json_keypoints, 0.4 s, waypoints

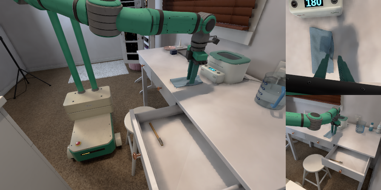R 314 680 150, -9 1 -100, 98 -19 -9, 30. Camera 869 281 505, -80 19 -57, 26 96 -5
{"arm": {"points": [324.7, 678.9, 269.6, 289.4, 685.0, 152.4, 337.9, 675.8, 147.8]}}

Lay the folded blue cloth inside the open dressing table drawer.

{"arm": {"points": [300.9, 663.1, 283.6, 279.3, 677.2, 163.5, 323.0, 648.0, 163.7]}}
